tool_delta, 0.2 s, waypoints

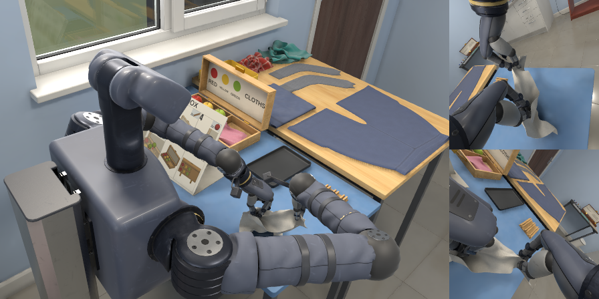R 287 926 933, 1 100 0, 44 0 90, 0, tips 14 35 125, 24 48 125, 6 49 126, -10 43 56, -22 42 51. L 170 961 957, 0 100 1, -100 0 -4, 0, tips 15 -37 125, 24 -47 124, 7 -47 125, -10 -43 56, -22 -42 51. Base. Camera 1061, 4 60 80, 100 -7 0

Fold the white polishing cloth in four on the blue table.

R503483484500500495500t505537482i494483491m498483489r500500500l500500500 L498508472499501517500t505461480i493516492m497517489r500500500l501501501 B500500500
